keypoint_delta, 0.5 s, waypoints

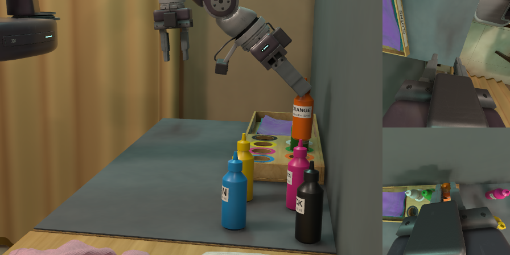R 212 154 1093, 70 71 -2, -4 1 -100, 21. L -39 137 1530, 8 100 -2, -98 8 17, 40. Base. Camera 337, 0 21 98, 100 -1 0

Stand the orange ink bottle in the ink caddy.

R502538521499500500501500512 L499500499502500500501499500 B500500500
